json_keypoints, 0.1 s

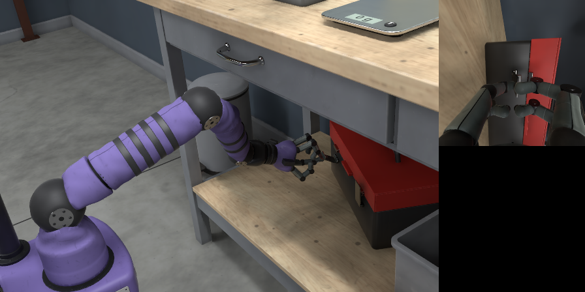R 808 34 350, 90 -28 -34, 33 -10 94, 0, tips 0 -1 147, 18 11 108, -18 11 108, -18 -11 108. Camera -58 -991 1176, 41 77 -49, 84 -52 -12
{"arm": {"points": [700.1, 66.7, 391.4, 804.5, 34.5, 340.9, 811.1, 32.5, 359.7], "thumb": [0.0, -0.7, 147.1], "index": [18.4, 11.3, 108.5], "middle": [-18.4, 11.4, 108.1], "ring": [-18.4, -11.4, 108.1]}}

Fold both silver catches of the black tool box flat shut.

{"arm": {"points": [705.8, 63.3, 402.8, 814.2, 29.9, 362.4, 819.1, 28.4, 381.7], "thumb": [0.0, 0.4, 146.6], "index": [18.4, 11.5, 108.7], "middle": [-18.4, 11.3, 107.9], "ring": [-18.4, -11.3, 108.0]}}
